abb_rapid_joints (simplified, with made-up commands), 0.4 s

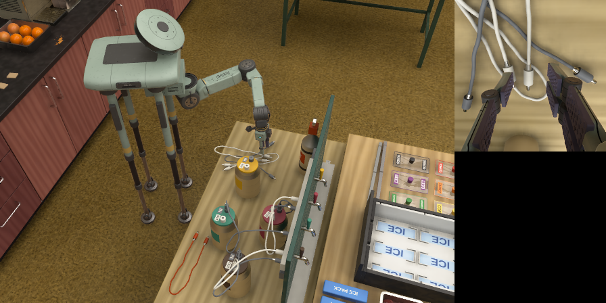R joints -24 99 85 113 84 89 112, 620 -258 68, 8 -3 -100, 37 93 0, 44. Torso joints 538. Base. Camera 432 -1837 1822, 0 67 -75, 100 -4 -4
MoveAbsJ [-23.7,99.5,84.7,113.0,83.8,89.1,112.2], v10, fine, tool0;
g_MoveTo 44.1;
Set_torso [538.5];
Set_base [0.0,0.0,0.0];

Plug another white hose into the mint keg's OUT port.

MoveAbsJ [-23.0,96.6,88.6,111.8,86.1,87.2,114.2], v100, fine, tool0;
g_MoveTo 26.9;
Set_base [0.0,-0.2,0.0];
